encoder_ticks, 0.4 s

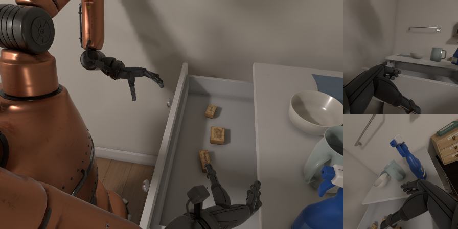R joints 15 46 2 99 88 47 -49, 570 -83 255, -3 99 -14, 94 -2 -34, 81, tips 13 -10 103, 18 89 104, 3 90 105, -11 90 102. L joints 82 52 11 142 106 69 -157, 308 278 126, 62 -63 -47, -78 -57 -26, 81, tips 13 10 103, 18 -89 104, 3 -89 105, -11 -90 102. Torso joints 147. Camera 505 -378 700, -12 70 -71, 98 18 1
2222,2572,2066,3177,3048,2577,1496,81,13,-10,103,18,89,104,3,90,105,-11,90,102,2986,2641,2173,3665,3251,2839,266,81,13,10,103,18,-89,104,3,-89,105,-11,-90,102,147

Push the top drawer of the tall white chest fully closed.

2221,2570,2066,3177,3047,2577,1499,81,13,-10,103,18,89,104,3,90,105,-11,90,102,2923,2761,2152,3584,3252,2781,165,81,13,10,103,18,-89,104,3,-89,105,-11,-90,102,145
